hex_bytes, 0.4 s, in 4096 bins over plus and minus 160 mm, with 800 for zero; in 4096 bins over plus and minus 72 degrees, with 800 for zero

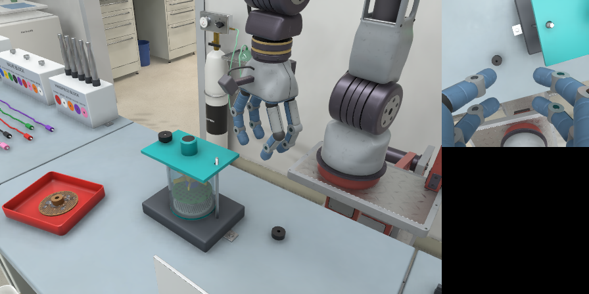R 73 304 502, -1 100 1, -59 -1 81, 38, tips 19 -27 147, 18 27 147, -18 27 147, -18 -27 146. Base. Camera 511, 0 53 85, 100 0 0

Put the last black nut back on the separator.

7506C2C1E7FB7FA389B20800800800800800800800800800800800800800800800
